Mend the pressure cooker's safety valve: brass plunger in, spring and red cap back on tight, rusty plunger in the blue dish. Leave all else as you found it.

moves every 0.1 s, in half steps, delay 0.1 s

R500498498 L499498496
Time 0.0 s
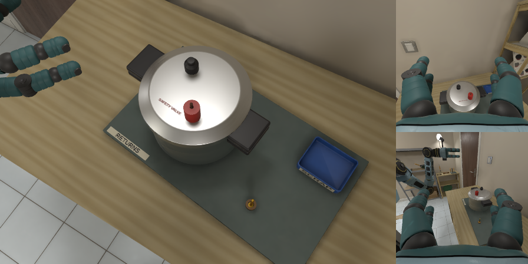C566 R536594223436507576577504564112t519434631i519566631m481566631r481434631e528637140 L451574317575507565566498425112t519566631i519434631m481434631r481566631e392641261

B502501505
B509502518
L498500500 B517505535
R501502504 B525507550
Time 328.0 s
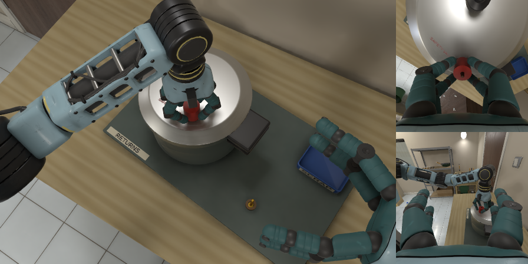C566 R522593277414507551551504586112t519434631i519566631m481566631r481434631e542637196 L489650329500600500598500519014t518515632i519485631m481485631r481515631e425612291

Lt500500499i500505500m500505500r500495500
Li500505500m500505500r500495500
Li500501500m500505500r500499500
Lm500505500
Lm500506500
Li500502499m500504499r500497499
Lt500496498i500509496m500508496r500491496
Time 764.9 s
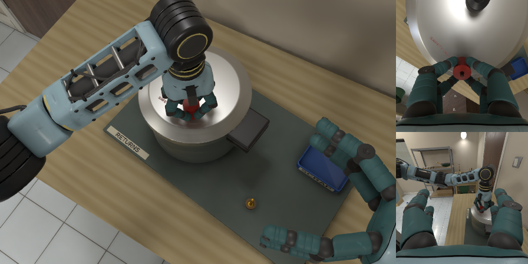C566 R522594277414507551551504586112t519434631i519566631m481566631r481434631e542637196 L489650330500600500598500519010t519513631i519487631m481490630r481508631e425611291

Lt500489495m500515493r500483491
Li500518492
Lt500492497i500515494m500511496r500487494
Lt500494498i500513495m500508497r500489495
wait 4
Lt499495498i500510496m500506497r500492496
Lt500498499i500503499m500502499r500497499
Lt500501500i500499500m500499500r500501500
Lt500503500i500497500m500497500r500503500
Lt500505500i500495500m500495500r500505500
Lm500496500
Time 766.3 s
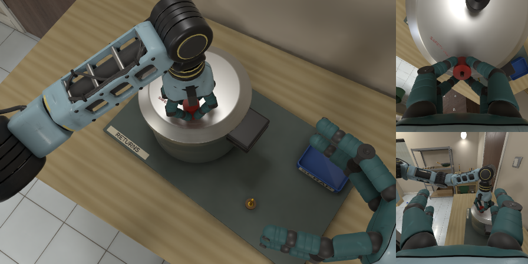C566 R522593277414507551551504586112t519434631i519566631m481566631r481434631e542637196 L489650330500600500598500519015t519515630i519484631m481489630r481509631e425612291

Li500498500
Lt500499500r500502500
Li500501500
hold
Lr500501500
hold
Lt499497501i500505500m500503501r500496500
hold
Lt499496500i500505500m500503501r500496500
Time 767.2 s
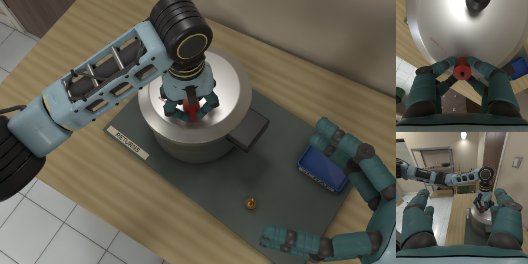C566 R522593277414507551551504586112t519434631i519566631m481566631r481434631e542637196 L489650330500600500598500519014t519515631i519485631m481487631r481512631e425611291

Lt500500499i500501500m500505500r500495500
Lm500500499r500494500
hold
Lt500495499i500508497m500507497r500493497
Lt500491497i500515494m500514495r500488493
Lt500491497i500515494m500514495r500488493
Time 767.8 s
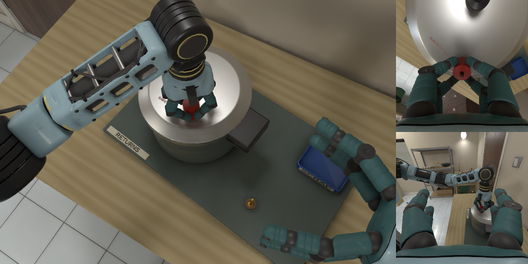C566 R522593277414507551551504586112t519434631i519566631m481566631r481434631e542637196 L489650330500600500598500519010t519513630i519487631m481491630r481508631e425612291

hold
Lm500509496
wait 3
Lt499494498i500511496m500507497r500492496
Lt500498499i500504499m500502499r500497499
Lt500501500i500499500m500499500r500501500
Lt500503500i500497500m500497500r500503500
Lt500504500i500495500m500496500r500504500
hold
Lt500503500i500498500m500497500r500503500
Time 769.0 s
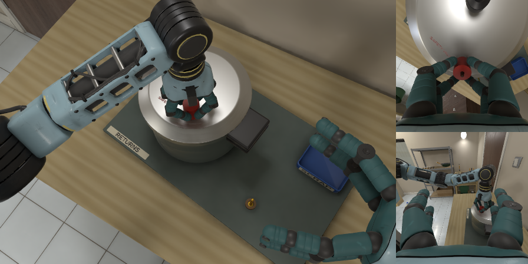C566 R522593277414507551551504586112t519434631i519566631m481566631r481434631e542637196 L489650330500600500598500519019t519517630i519482632m481488630r481511631e425612291

Lt500499500
Lr500502500
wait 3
Lt499497501i500506500m500503501r500496500
hold
Lt500496500i500506499m500504500r500495500
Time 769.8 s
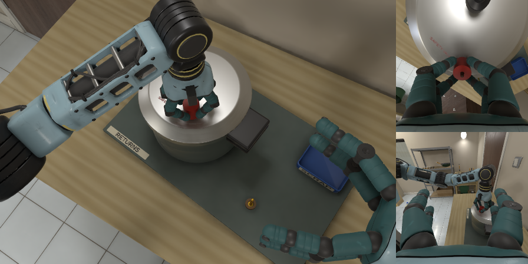C566 R522593277414507551551504586112t519434631i519566631m481566631r481434631e542637196 L489650330500600500598500519013t519514631i519485632m481488631r481512631e425611291

Lt500501500i500501500m500505500r500495500
Lm500500499r500494500
Li500501499r500493499
Lt500494498i500509497m500507497r500493497
Lt500489496i500515494m500514494r500488493
hold
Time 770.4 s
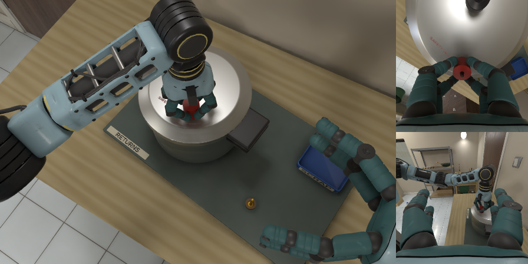C566 R522593277414507551551504586112t519434631i519566631m481566631r481434631e542637196 L489650330500600500598500519011t519513631i519486631m481490630r481508632e425612291

Li500514494m500511495r500489494
Lm500510496
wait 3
Lt500494498i500510496m500507497r500492497
Lt500498499i500504499m500502499r500497499
Lt500501500i500499500m500499500r500501500
Lt500503500i500497500m500497500r500503500
Lt500505500i500495500m500495500r500505500
hold
hold
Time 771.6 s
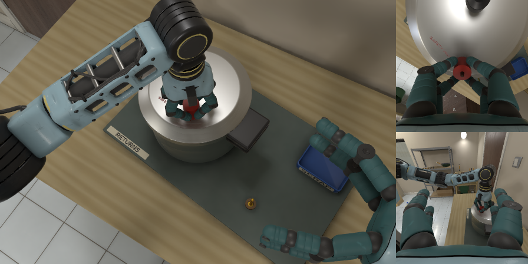C566 R522593277414507551551504586112t519434631i519566631m481566631r481434631e542637196 L489650330500600500598500519017t519517631i519483631m481488630r481511631e425611291

Lt500499500i500499500
Lr500502500
Lr500501499
Lr500501499
hold
Lt499496501i500506500m500503501r500497501
Lr500497501
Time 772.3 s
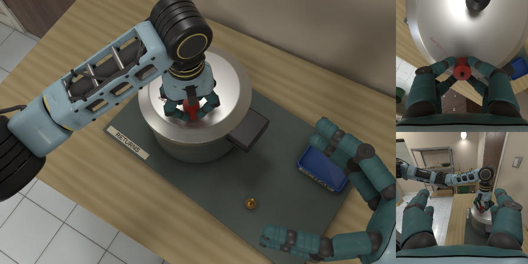C566 R522593277414507551551504586112t519434631i519566631m481566631r481434631e542637196 L489650330500600500598500519017t519516631i519483632m481486631r481514630e425612291

Lt499495500i500506500m500504501r500497501
Lt500500499m500505500r500495500
Lt500500499i500501499m500501499r500494499
Lm500500499r500493499
Li500504499m500503499r500497499
Lt500494498i500511496m500510496r500492496
Lt500490496i500517493m500517493r500486493
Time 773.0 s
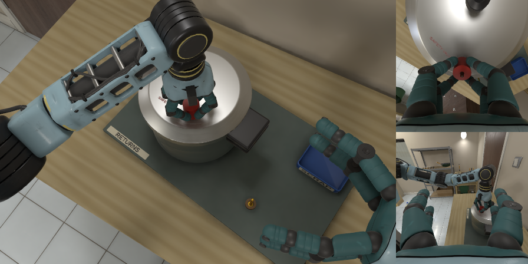C566 R522593277414507551551504586112t519434631i519566631m481566631r481434631e542637196 L489650330500600500598500519010t519513631i519487631m481491631r481509631e425612291

Lt500488495i500520491m500519491r500482491
Lt500492497i500514494m500512495r500488494
Lm500510496r500489495
Li500514494
Li500513495m500509496r500490495
Li500514494m500510495r500489495
Lt499491496i500516493m500512494r500487494
Lt499490496i500518492m500514494r500485493
Lt499489495i500519491m500514493r500485492
hold
Lt500495498i500510496m500507497r500492497
Lt500501500i500499500m500499500r500501500
Lt500502500i500498500m500498500r500502500
Lt500504500i500496500m500496500r500504500
Lt500505500i500495500m500491500r500509500
Lt499506501m500490500r500510500
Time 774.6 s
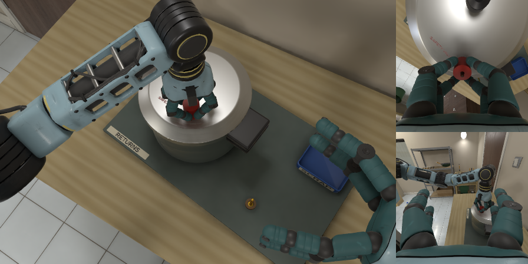C566 R522593277414507551551504586112t519434631i519566631m481566631r481434631e542637196 L489650330500600500598500519015t519516630i519484631m481490631r481510631e425611291

Lt499502501m500491500r500510500
Lt500499500i500500499m500497500r500504500
Lt500498500r500501500
Lr500498500
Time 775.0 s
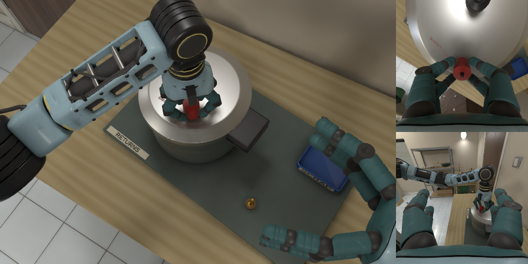C566 R522593277414507551551504586112t519434631i519566631m481566631r481434631e542637196 L489650330500600500598500519019t519518631i519482631m481481631r481519631e425611291

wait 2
Lt500495500i500504500m500504500r500495500
hold
Lt500495500m500504500r500495500
Lt500500499i500504500m500504500r500495500
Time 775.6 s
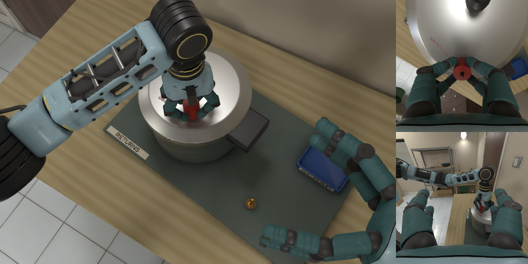C566 R522593277414507551551504586112t519434631i519566631m481566631r481434631e542637196 L489650330500600500598500519012t519514631i519485631m481486631r481513631e425611291

Li500499500m500504500r500495500
Lt500501500m500504500r500501500
Lm500504500r500501500
Lt500501500m500505500
Lt500497499i500505499m500504499r500493498
Lt500495498i500509497m500506497r500489496
Lt500494498i500509497m500507496r500489496
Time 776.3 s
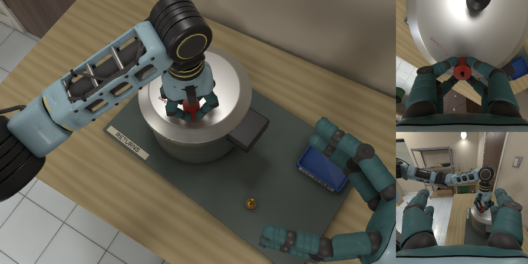C566 R522593277414507551551504586112t519434631i519566631m481566631r481434631e542637196 L489650330500600500598500519011t519514631i519486630m481490631r481510631e425612291

Lt500494498i500509497m500508496
Lt500493497i500511496m500510495r500491496
hold
Li500511496m500510496r500491497
Lr500491496
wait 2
Lt500495499i500509497m500507497r500494498
Lt500498499i500503499m500502499r500498499
Lt500501500i500499500m500499500r500501500
Lt500503500i500497500m500497500r500503500
Lt500503500i500497500m500497500r500503500
hold
Lr500502500
Lt500499500r500502500
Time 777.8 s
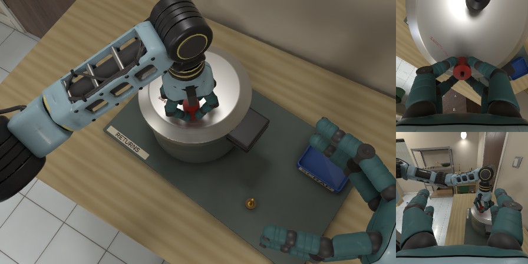C566 R522593277414507551551504586112t519434631i519566631m481566631r481434631e542637196 L489650330500600500598500519016t519516630i519483631m481488630r481512630e425611291

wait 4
Lt499497501i500504501m500503501r500497501
hold
Lt499496500i500505500m500504500r500496500
Lt500502500i500501500m500499500r500495500
Lr500494500
hold
Lt500496499i500506498m500505498r500495498
Lt500491497i500513495m500512495r500489494
